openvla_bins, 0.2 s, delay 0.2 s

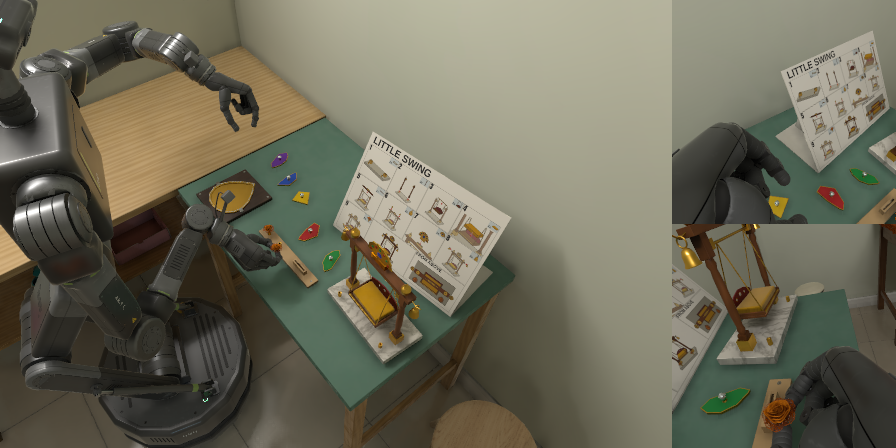R -150 74 1287, 68 12 72, 48 67 -56, 0, tips 17 35 106, 19 56 108, 7 44 69, -10 41 62, -22 39 56. L -230 -251 1235, 21 93 30, -94 28 -22, 16, tips 15 -25 125, 15 -69 125, 6 -43 74, -10 -40 66, -22 -39 59. Base. Camera 1110, 0 -63 -77

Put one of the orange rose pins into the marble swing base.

151 144 114 127 144 142 0 128 128 128 128 128 128 128 128 128 128 128 128 128 128 128 128 128 128 128 128 128 43 128 128 128 128 128 128 128 128 128 128 128 128 128 128 128 128 128 128
